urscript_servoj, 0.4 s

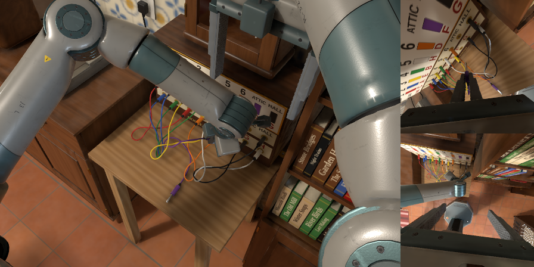R joints 143 13 -104 66 -42 110 -128, 529 -61 550, 0 0 -100, 6 -100 0, 128. L joints 120 8 -122 96 -83 82 44, 651 92 172, 28 39 -88, -50 -72 -48, 12. Torso joints 522. Base. Camera 183 -230 917, 48 37 -79, 64 -77 3
servoj([2.4952, 0.2213, -1.8087, 1.1510, -0.7355, 1.9225, -2.2258]) # right
rq_move(0) # right
servoj([2.0958, 0.1433, -2.1345, 1.6682, -1.4472, 1.4299, 0.7609]) # left
rq_move(232) # left
set_torso([0.522])
set_base([0.000, 0.000, 0.0000])

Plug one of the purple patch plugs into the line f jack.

servoj([2.4948, 0.2201, -1.8087, 1.1497, -0.7356, 1.9224, -2.2260]) # right
servoj([1.9757, 0.0193, -2.2461, 1.5828, -1.6789, 1.3819, 1.4286]) # left
rq_move(254) # left
set_base([0.000, 0.000, 0.0001])
